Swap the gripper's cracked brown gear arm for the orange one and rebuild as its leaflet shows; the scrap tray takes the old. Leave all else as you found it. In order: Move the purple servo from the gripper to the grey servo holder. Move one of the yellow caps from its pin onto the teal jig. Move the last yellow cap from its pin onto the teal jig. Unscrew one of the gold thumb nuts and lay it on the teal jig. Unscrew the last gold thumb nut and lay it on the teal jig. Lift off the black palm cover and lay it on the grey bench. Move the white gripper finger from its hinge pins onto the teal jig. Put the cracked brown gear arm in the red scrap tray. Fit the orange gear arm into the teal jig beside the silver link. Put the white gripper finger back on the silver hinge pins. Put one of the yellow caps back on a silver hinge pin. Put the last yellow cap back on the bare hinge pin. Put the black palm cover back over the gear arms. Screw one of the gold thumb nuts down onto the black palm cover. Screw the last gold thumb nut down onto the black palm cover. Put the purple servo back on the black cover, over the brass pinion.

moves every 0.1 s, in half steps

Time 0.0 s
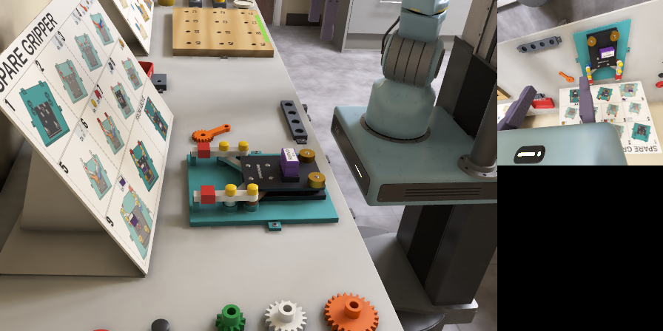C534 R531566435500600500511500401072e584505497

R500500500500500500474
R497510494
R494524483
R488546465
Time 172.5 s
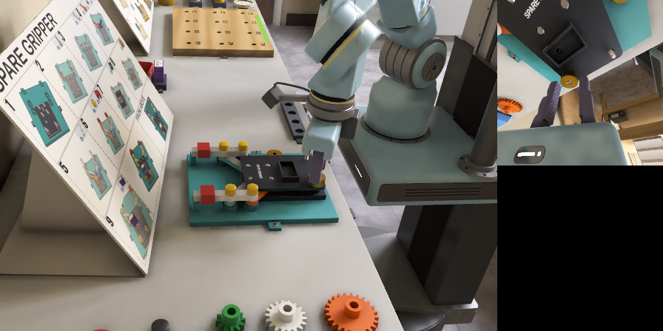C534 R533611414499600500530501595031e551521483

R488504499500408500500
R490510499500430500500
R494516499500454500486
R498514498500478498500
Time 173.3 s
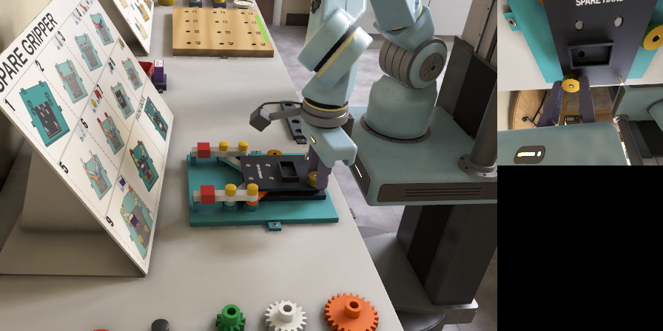C534 R531613413500600499477501597025e545524484

R504502504500554500500
R508502503502580500500
R510502501502598500500
R510502499502608500500
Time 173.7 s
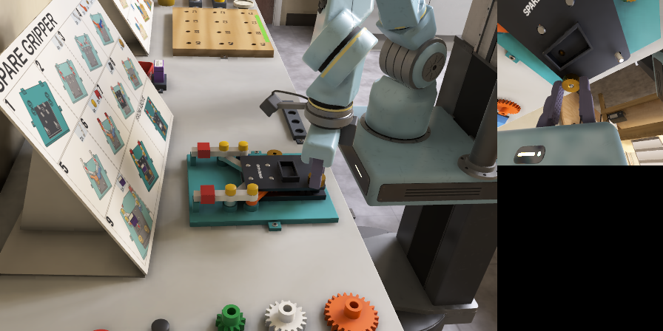C534 R533613412500600499528501596025e549522482

R510502497502610500500
R507502495502610500500
R506502495502608500500
R505502493502610500500
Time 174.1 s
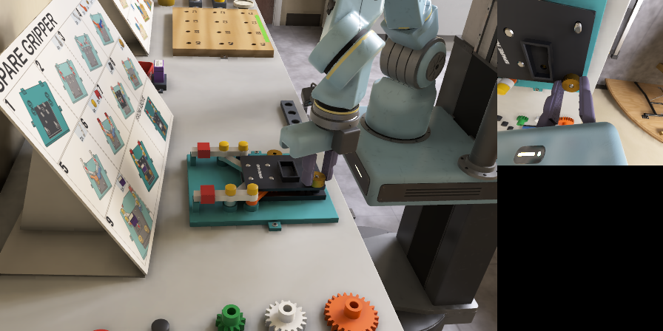C534 R535613411499600499593501538025e556521478

R503502492502610500500
R501502492502610500500
R499502492502610498500
R497502494502608498500
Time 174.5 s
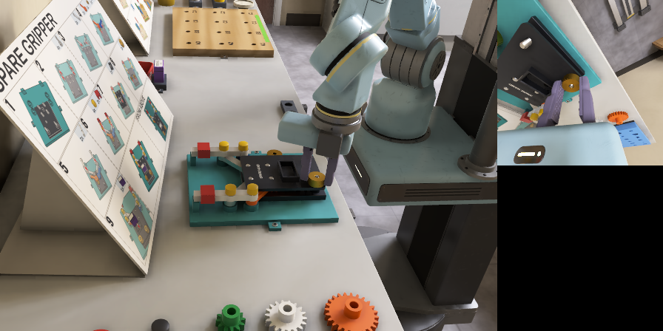C534 R535613408499600500591500459025e561520474

R495502494502608498500
R493502495502610498500
R492504497502612498500
R492504499502608498500
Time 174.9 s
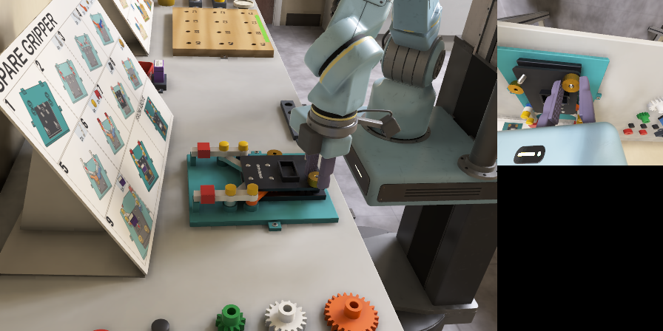C534 R533613407500600500543500410025e565521470

R490504501500608498500
R490504503500610500500
R491504505502610500500
R491504507500608498500
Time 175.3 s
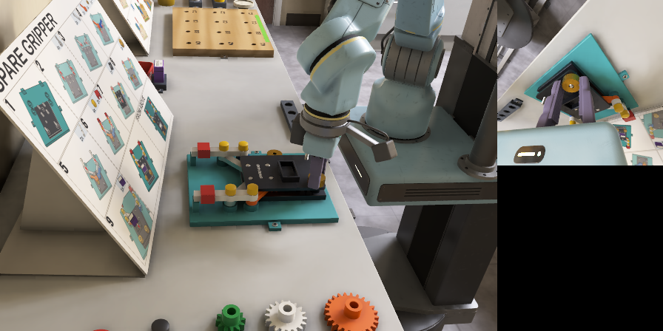C534 R530613407500600499456499410025e570522466

R493504509500608498500
R493504511500610500500
R495504513502608500500
R497504512502610498500
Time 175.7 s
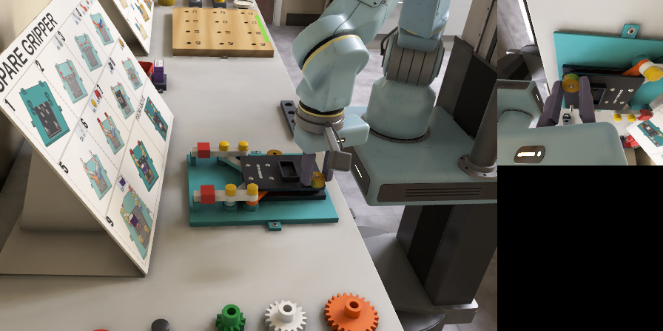C534 R529613409500600499405499470025e575522463

R500504514500608498500
R504504514500608500500
R503504512502606500500
R505504509502590500500
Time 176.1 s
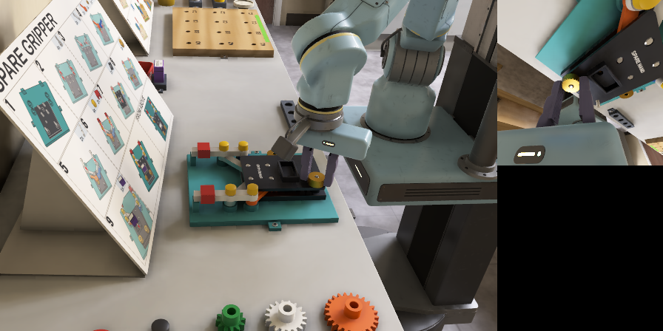C534 R529613411500600499411500545025e581523460

R505502507500568500500
R505502506500540500500
R502502502
hold
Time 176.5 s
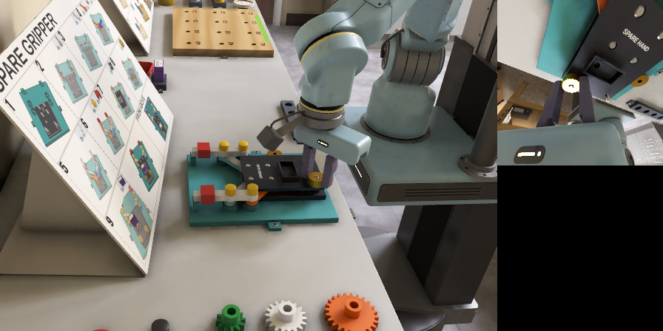C534 R529613412499600499424500566025e584523459

hold
R502502502500500500510
R502502502500500500506
R502502500
hold
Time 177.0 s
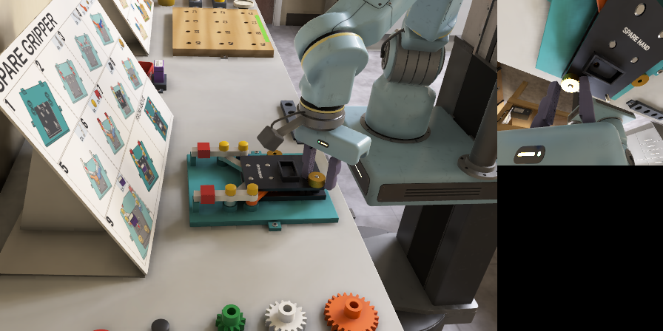C534 R530614412499600499425500566031e584523459

R498496498500490500500
R496486498500476500500
R494484497500452500500
R493490493500424500500
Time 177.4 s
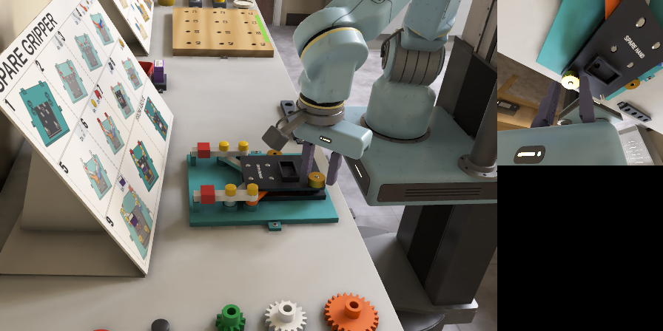C534 R529612412499600499413500550031e583522461

R495496489500406500500
R498498486500396500500
R502500486500392500500
R505500487500390500500
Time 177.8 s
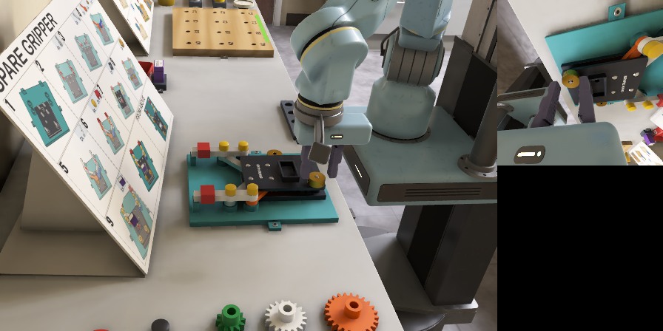C534 R528611409500600499403499476031e576522463

R507500489500392500500
R509500489500392500500
R511500491500390500500
R513500494500392500500
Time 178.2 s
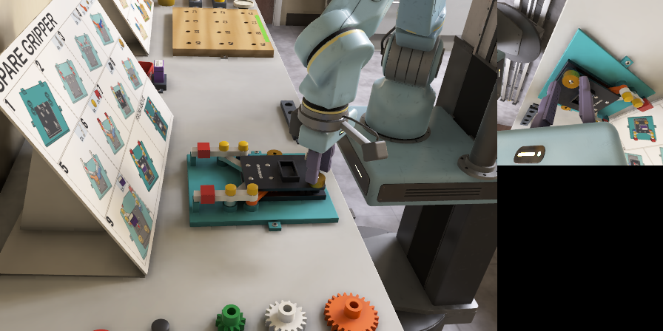C534 R530611407500600499442499418031e571521466

R514500496500390500500
R514500498500390500500
R512500503500392500500
R513500507500392500500
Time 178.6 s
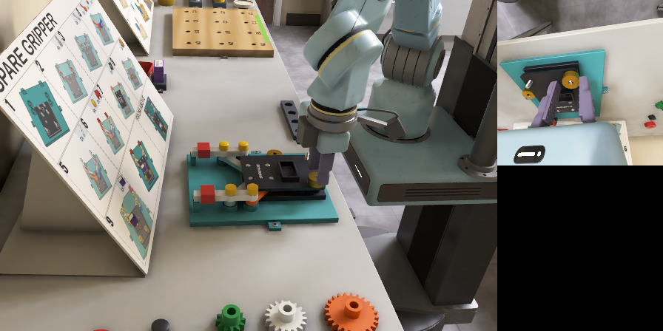C534 R533611406501600500531500405031e566521469

R513500509500390500500
R511500509500392502500
R507500511500392502500
R504500514500392500500
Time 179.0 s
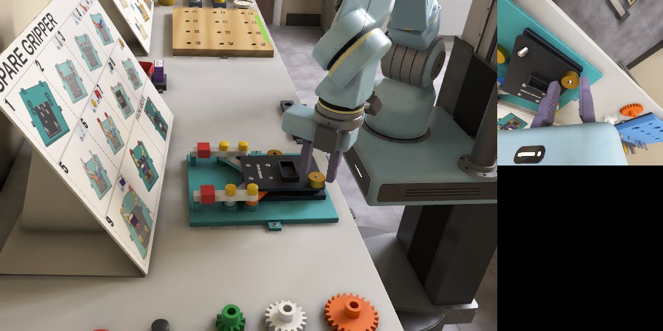C534 R535611408500600500586501449031e563520474

R502500514500392500500
R500502514500398500500
R499508512500414500500
R497516508500438500500
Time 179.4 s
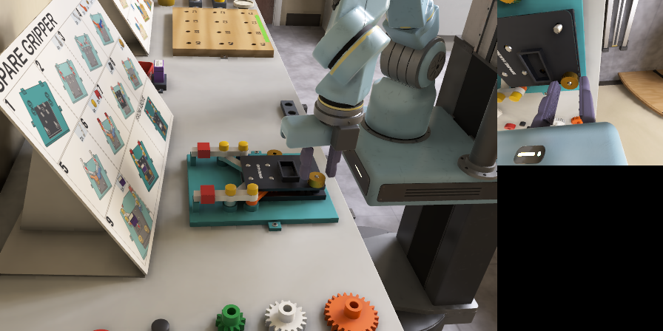C534 R535612411499600500595501531031e558520478

R496516502500464500486
R496508498500486500500
hold
hold
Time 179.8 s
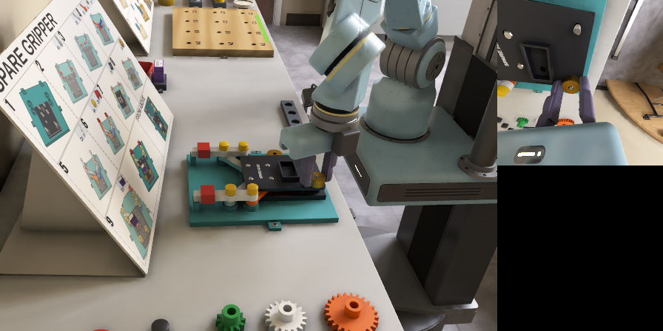C534 R534614411499600500589501546025e556521478

R502498500500514500500
R504498498500538500500
R504500496500564500500
R503500492500588500500
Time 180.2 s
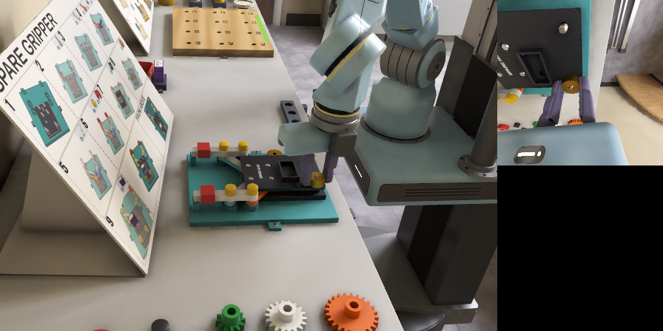C534 R535614410499600500597501523025e558521476

R501500490500602500500
R499500490500606500500
R497500492500604500500
R495500493500604500500
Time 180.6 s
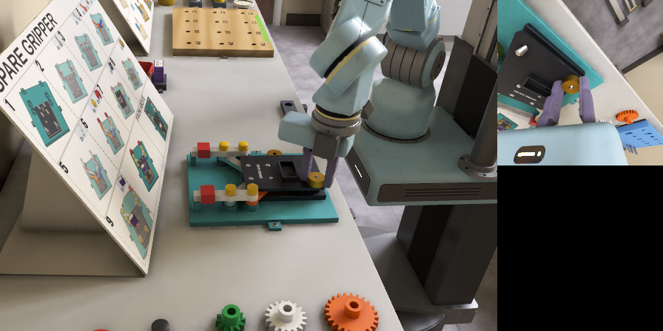C534 R534614408500600500586501449025e562521472

R493500495500604500500
R491500495500604500500
R490500497500604500500
R490500499500606500500
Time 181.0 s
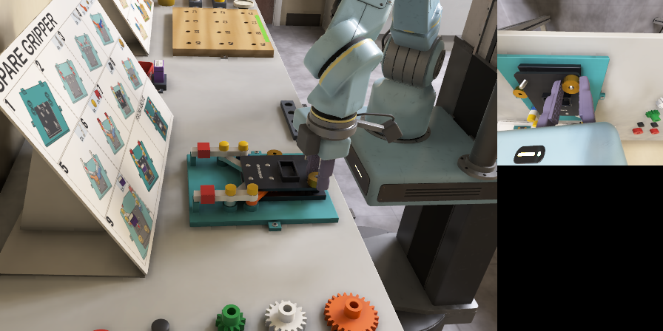C534 R533614407500600500525500403025e567521468

R490500503500604500500
R491500505500604500500
R491500507500604500500
R491500509500604500500
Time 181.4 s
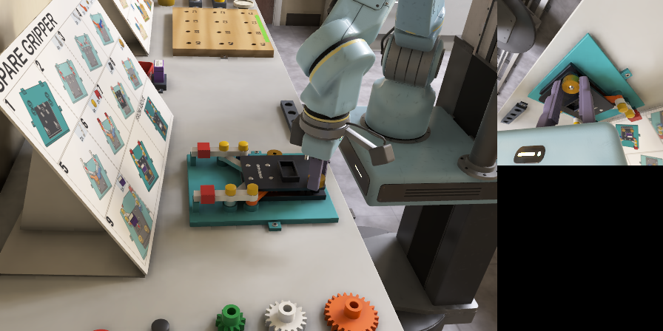C534 R530614407500600500450500414025e571522465

R493500511500604500500
R493500513500604500500
R498500514500604498500
R499500512500606498500
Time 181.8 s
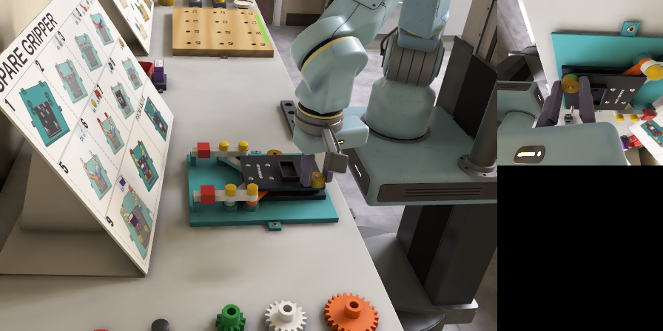C534 R529614409500600499404500473025e576522463

R503500512500606500500
R503500512500606500500
R505500511500596500500
R505500507500578500500
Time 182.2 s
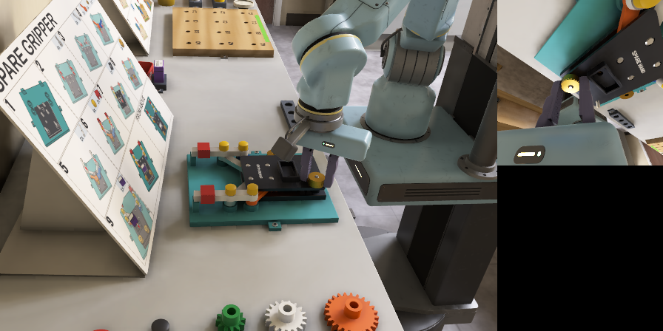C534 R529614411499600499411500545025e582523460

R504500504500554500500
hold
hold
R500500500500502500500
hold
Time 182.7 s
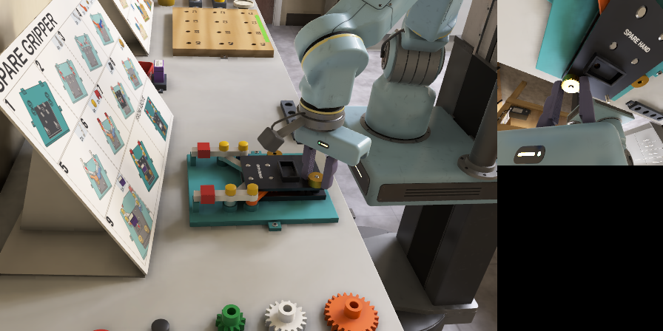C534 R529614412499600499424500565025e584523459

R500500500500502498510
R500500500500502498506
hold
R502500500
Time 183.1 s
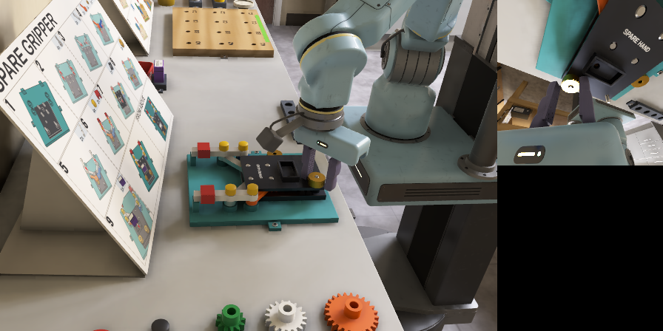C534 R529614412500600499424500566031e584523459

R500492500
R500476502
R498464502500490500500
R494460505500472502500
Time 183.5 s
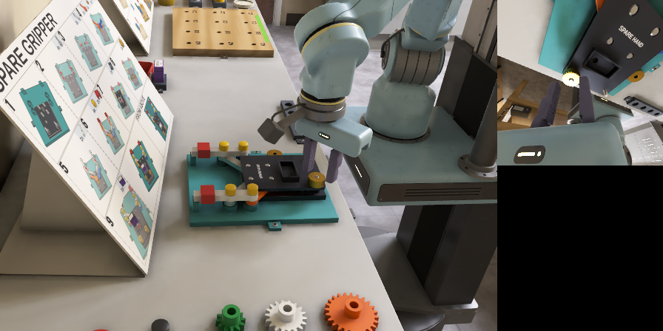C534 R529609412500600499423500563031e584522461

R489468505500446500500
R487478510500418500500
R483490510500402500500
R487496512500396500500
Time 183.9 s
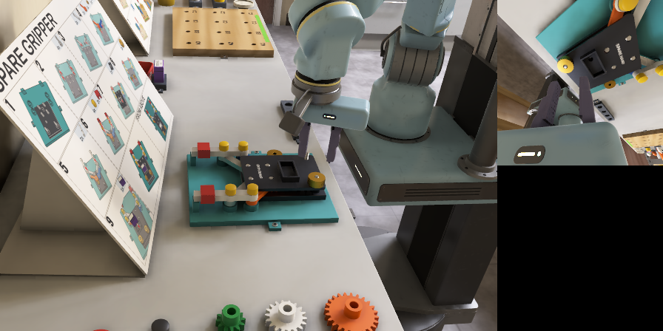C534 R527604414500600499401500513031e579519466

R489500511500396500500
R491500511500396500500
R493500511500396500500
R495500513500396500500
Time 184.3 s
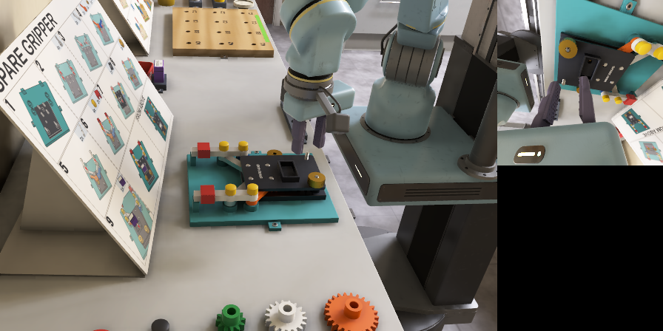C534 R525604416500600499421500438031e573517471

R496500517500396500500
R496500519500394500500
R498500518500394500500
R500500520500396502500
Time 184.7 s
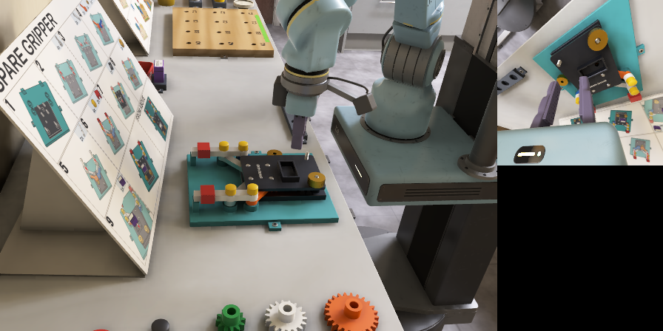C534 R524604420501600500488500401031e569516477

R499500524500396502500
R499500526500396500500
R497500529502396500500
R495500531500394500500
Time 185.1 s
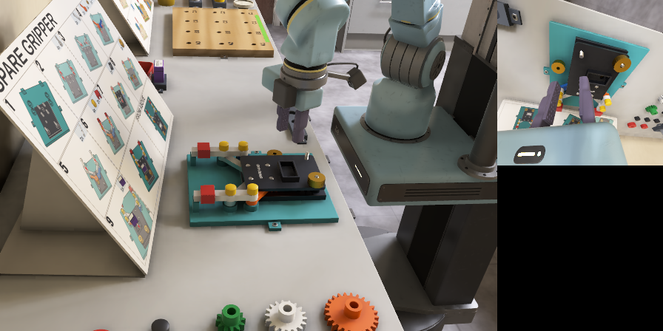C534 R524604426500600500562500422031e566514483

R495502531500396500500e495492525
R492506533500394500500
R492514531500404500500
R491524525500420500500
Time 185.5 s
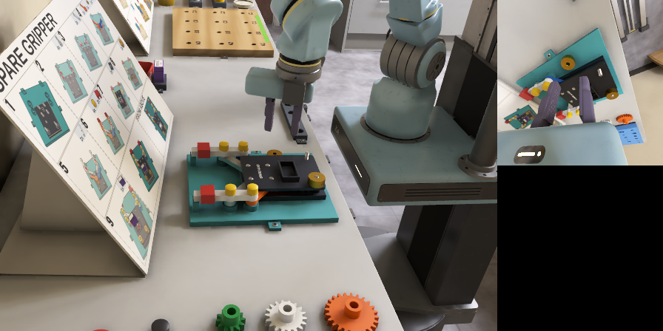C534 R522606433500600500599500487031e564513489

R496534515500446500500
R497538508500476500500
R498530504500494500500
R502514500
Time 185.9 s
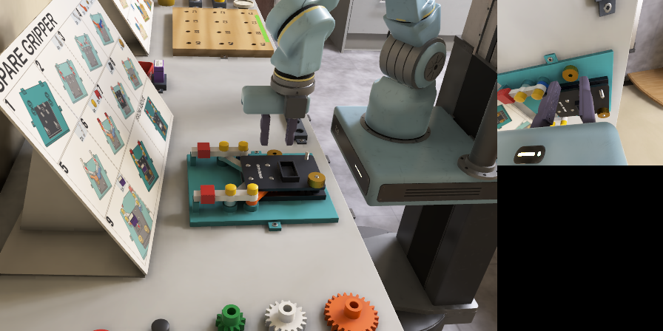C534 R521613435500600501599500512031e560514488

hold
R500500500
hold
R498506498
R498516498
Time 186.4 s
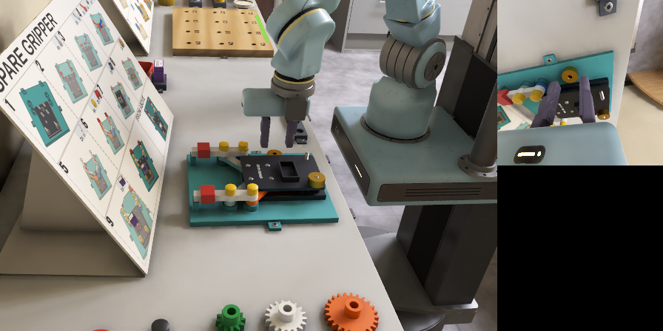C534 R521614435500600500599500512031e560515488

R496526498
R498528498
R498522498498502500486
R496510498
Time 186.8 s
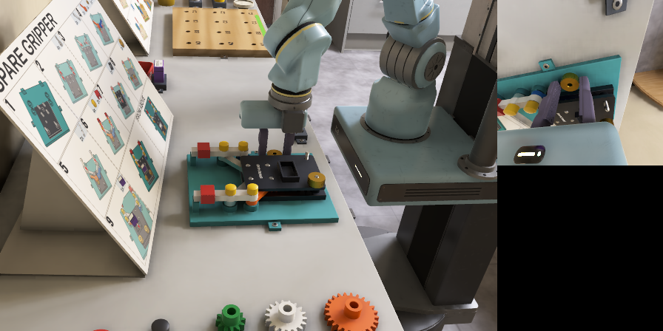C534 R521619434500600500599500511027e557516486

R496502500500500500500
R498502500
hold
hold
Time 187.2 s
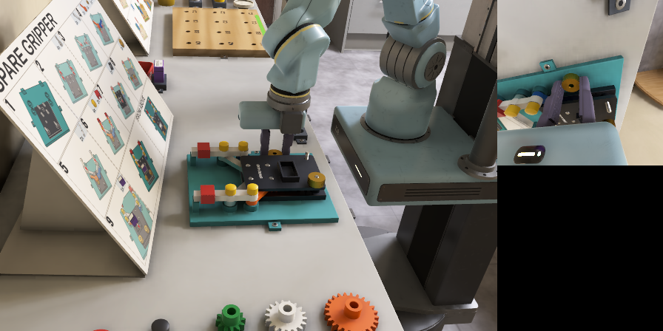C534 R520619434500600500599500511025e557517486

R500484500
R500466500
R500446500
R500440500500494500500
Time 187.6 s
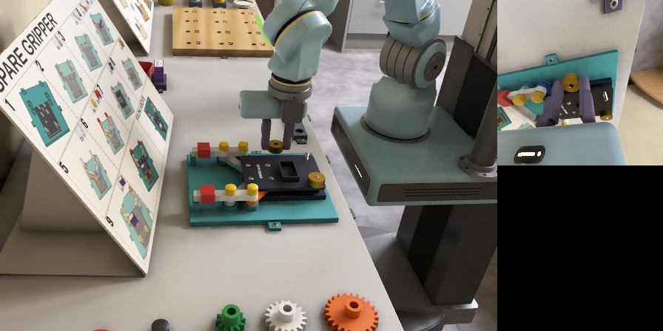C534 R520613434500600500599500511025e559515488

R508454499500466500500
R514474496500438500500
R517492494500418500500
R519502494500404500500
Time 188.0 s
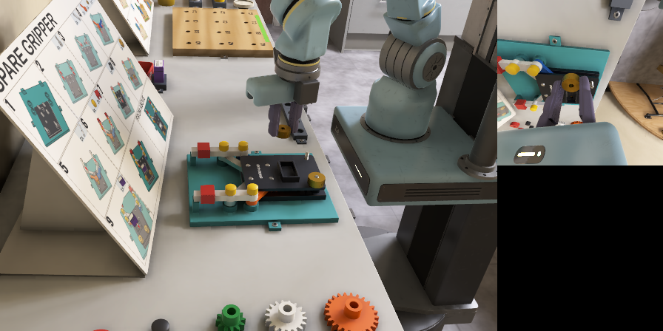C534 R523606434499600500587501550025e561513492

R521506492500398500500
R519506490500396500500
R517506488500396500500
R515506488500402500500
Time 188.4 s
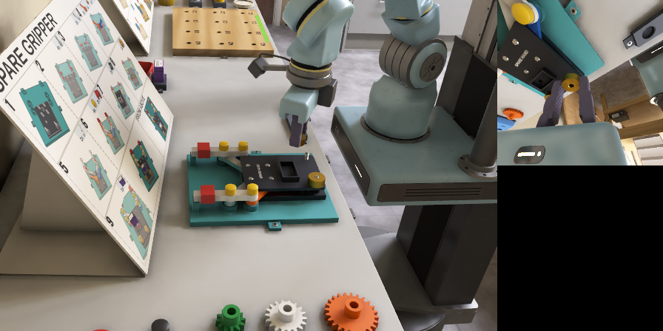C534 R527607431499600500527500596025e558513494

R513504488500418498500
R511502491500440498500
R506502495500466500500
hold
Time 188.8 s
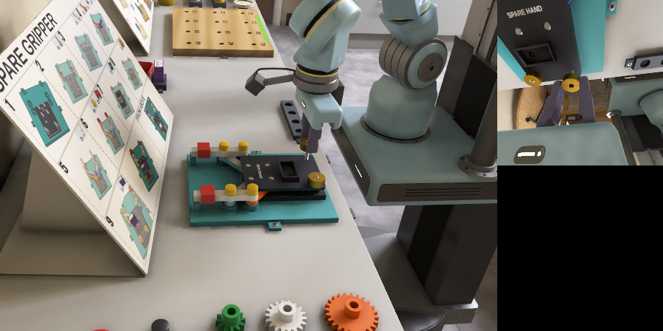C534 R529608429500600500481500598025e555515494

hold
R500506500
R500510500
R500512500
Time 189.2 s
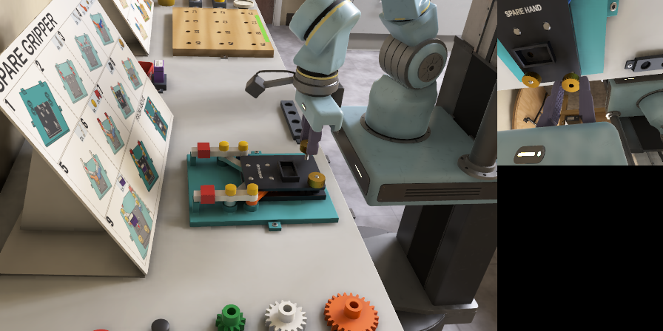C534 R529609430500600500481500598025e555515494

R500512500
R500514500
R502514500500504500500
R504510500498526500500
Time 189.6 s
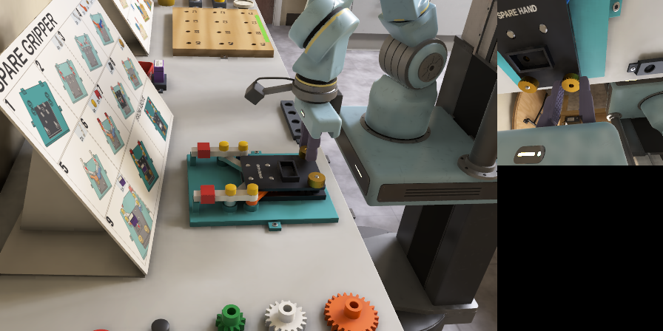C534 R529612430500600500482500598025e554516493

R504504500498552500500
R508502499500580500500
R510502497500598500500
R509502495500606500500
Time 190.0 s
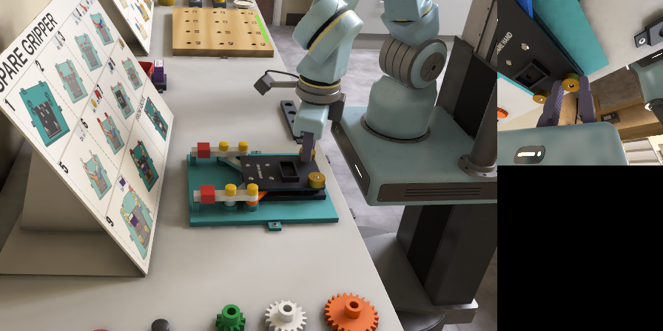C534 R531612429499600500526501597025e558514491

R507502493500606500500
R507502493500606500500
R505502491500606500500
R503502490500610500500e525500475
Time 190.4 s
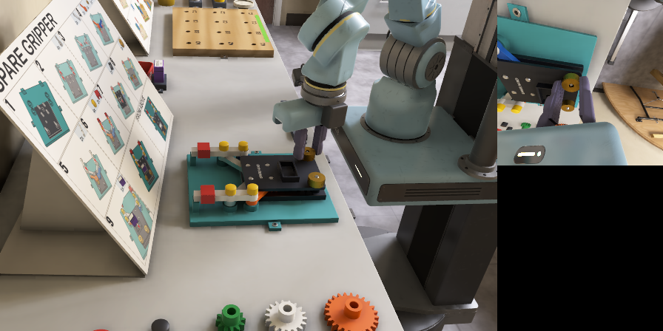C534 R533612427499600500592501540025e563514487

R501502490500608500500
R499502490500608500500
R497502490500606500500
R495502493500608500500
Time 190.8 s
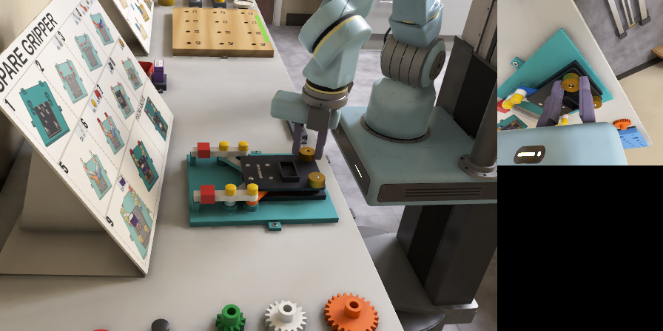C534 R533612425499600500596501471025e567514482

R493502493500608500500
R491502495500608500500
R492502497500606500500
R490502499500606500500
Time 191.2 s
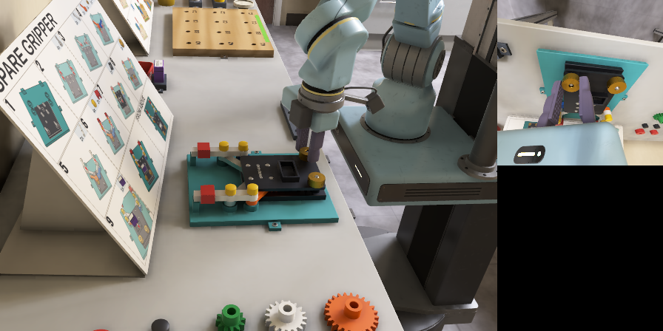C534 R531612423499600500536500407025e570515478

R490502499500608498500
R490502501500608498500
R490502503500606500500
R491502505500606500500
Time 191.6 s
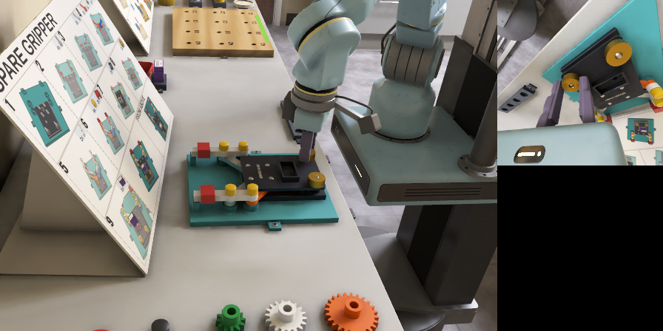C534 R528613424499600500458500409025e574516474

R493502507500608500500
R495502509500606500500e524504481
R495502509500606500500e526506481
R497502510500608500500e526506483
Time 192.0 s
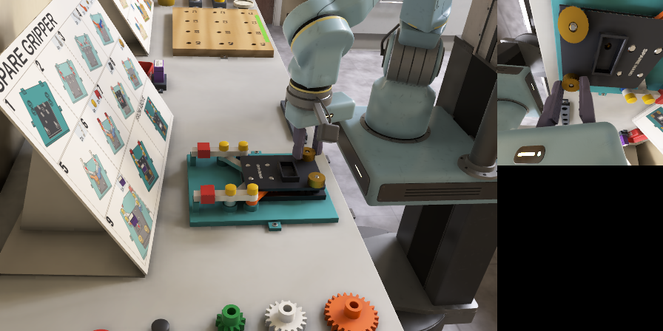C534 R527613425500600500409500458025e578517470

R499502510498606500500e526504483
R501502510500606500500e526504483
R503502510500604500500e526506483
R505502507500588500500e526506485
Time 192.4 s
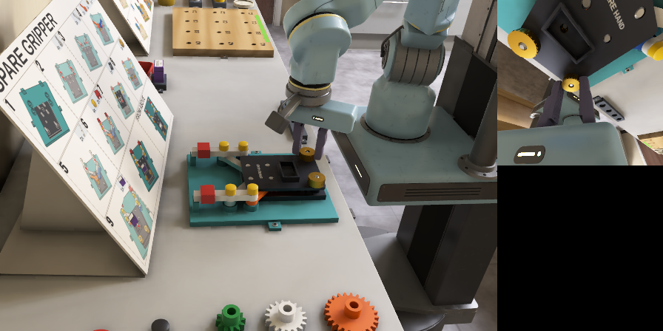C534 R527613428500600500407500536025e584518467

R504502504500568500500
R502502502500538500500
hold
hold
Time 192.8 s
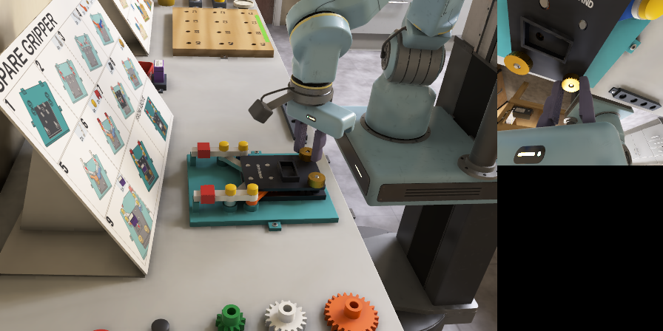C534 R528613429500600500429500571025e587519465

R500502498500498500510
R500502498500498500507
hold
hold
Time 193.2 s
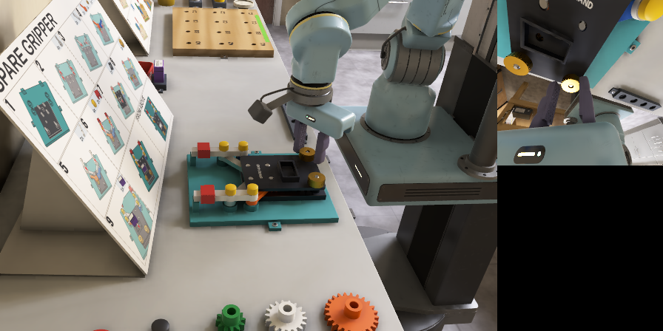C534 R528613429500600500429500571032e587519465

R500500498500494500500
R496500498500474500500
R492500497498448500500
R491500493498420500500
